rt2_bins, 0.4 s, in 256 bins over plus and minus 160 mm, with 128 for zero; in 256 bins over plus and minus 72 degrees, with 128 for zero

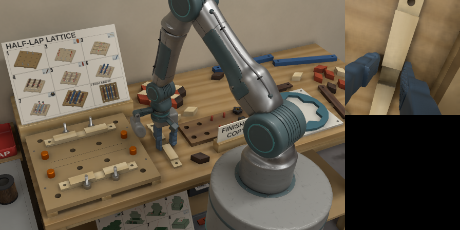R 449 147 18, 0 0 -100, -1 100 0, 39. Base. Camera -657 631 1077, 72 -34 -60, -41 -91 2

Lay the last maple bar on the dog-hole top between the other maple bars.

0 128 126 125 128 128 128 144 128 128 128
